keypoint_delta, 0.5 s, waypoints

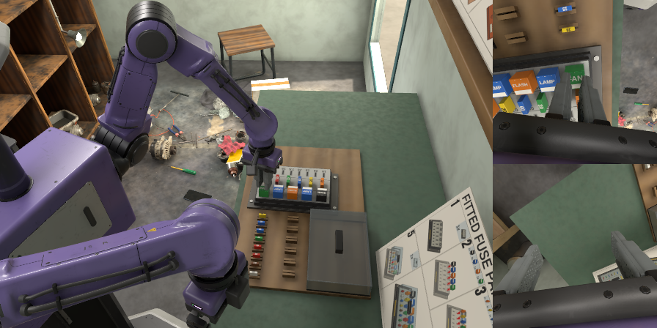R -79 612 299, 0 100 0, 48 0 88, 94. L -9 810 768, 0 100 0, -88 0 47, 15. Base. Camera 905, -5 69 72, 100 7 0

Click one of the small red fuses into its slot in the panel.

R500500500 L486502405515499516484500487 B500500500
